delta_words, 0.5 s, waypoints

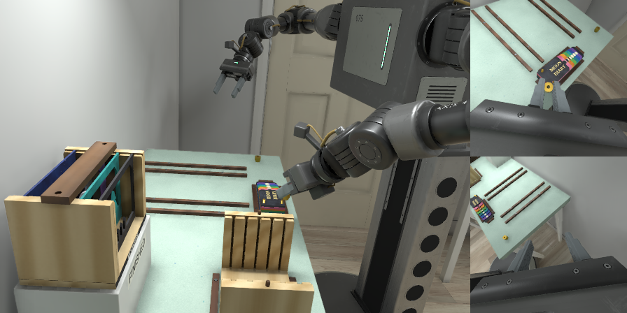R -17 274 1266, -39 71 -59, -84 -1 54, 63. L 133 360 716, -41 70 58, 82 0 58, 16. Camera 441, 2 37 93, 100 -6 0

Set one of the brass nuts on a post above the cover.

R right 0 L right 12 down 2 away 6 cw 5 close 5
